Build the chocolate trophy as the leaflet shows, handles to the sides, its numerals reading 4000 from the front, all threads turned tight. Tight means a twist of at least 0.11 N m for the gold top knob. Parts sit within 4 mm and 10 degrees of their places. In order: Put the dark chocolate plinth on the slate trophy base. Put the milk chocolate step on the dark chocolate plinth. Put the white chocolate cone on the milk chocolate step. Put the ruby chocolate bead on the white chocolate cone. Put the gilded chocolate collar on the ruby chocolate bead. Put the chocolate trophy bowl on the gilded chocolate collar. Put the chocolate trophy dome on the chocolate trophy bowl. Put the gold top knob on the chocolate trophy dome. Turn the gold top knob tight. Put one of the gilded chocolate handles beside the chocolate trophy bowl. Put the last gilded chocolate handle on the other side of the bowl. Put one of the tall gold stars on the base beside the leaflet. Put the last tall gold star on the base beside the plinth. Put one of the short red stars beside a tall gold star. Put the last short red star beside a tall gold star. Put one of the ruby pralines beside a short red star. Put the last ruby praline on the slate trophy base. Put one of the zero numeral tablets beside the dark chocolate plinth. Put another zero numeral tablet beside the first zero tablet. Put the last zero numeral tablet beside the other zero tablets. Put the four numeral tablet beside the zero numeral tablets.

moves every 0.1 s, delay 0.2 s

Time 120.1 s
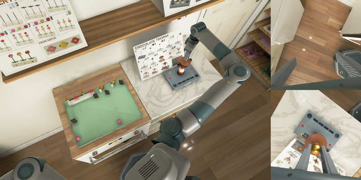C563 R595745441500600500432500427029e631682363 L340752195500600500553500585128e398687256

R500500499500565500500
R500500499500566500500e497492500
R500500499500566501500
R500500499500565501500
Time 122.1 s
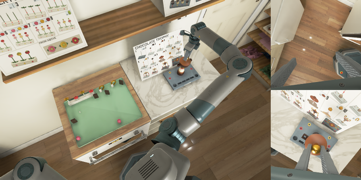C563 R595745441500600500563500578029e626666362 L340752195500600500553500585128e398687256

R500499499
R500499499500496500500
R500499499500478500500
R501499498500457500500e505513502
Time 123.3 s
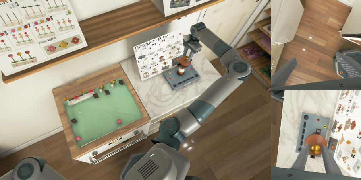C563 R595746441500600500442500582040e629673363 L340752195500600500553500585128e398687256

R500498499501436500500
R500499499500436500500e502513502
R500499498500436500500
R500499499500436500500
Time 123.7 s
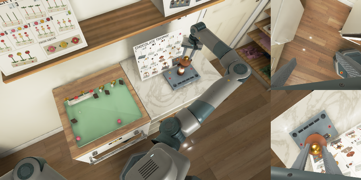C563 R595746441500600500401500517040e630677363 L340752195500600500553500585128e398687256

R501499498500436500500
R501499498500436500500e501510502
R500499498500436500500
R500498499500435501500
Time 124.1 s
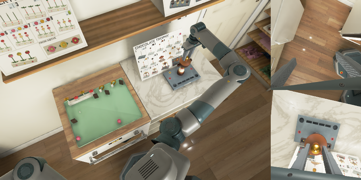C563 R595746441500600500418500442040e631680363 L340752195500600500553500585128e398687256

R500498499500435500500
R501499499500436500500e500509503
R500499498500436500500
R500499498500436500500
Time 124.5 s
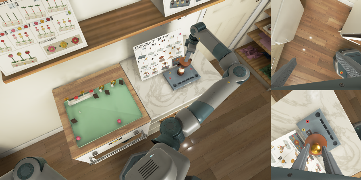C563 R595746441500600500484500401040e632683364 L340752195500600500553500585128e398687256

R501499498500436500500e499507503
R501499499500436500500
R500498499500436500500
R500498499500436500500e499507503
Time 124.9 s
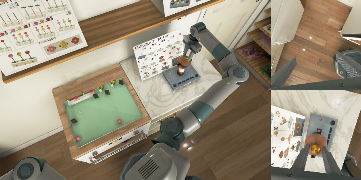C563 R595746441500600500559500419040e632686364 L340752195500600500553500585128e398687256

R500498498500436500500
R501499498500439500500
R501499498500458500500
R500499499500479500500
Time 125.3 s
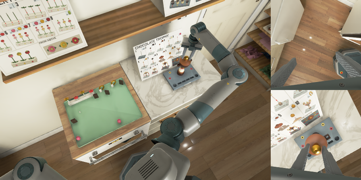C563 R595746441500600500599500484040e632688364 L340752195500600500553500585128e398687256

hold
R500499499500499500496
hold
R501498498500500500496
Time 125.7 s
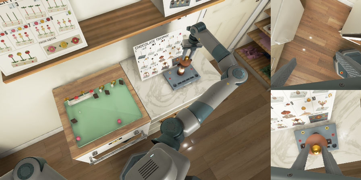C563 R595746441500600500599500512040e632688365 L340752195500600500553500585128e398687256

R501498498501500500496
R500498498501500500496
R500499498500500500496
R500499498500500500496
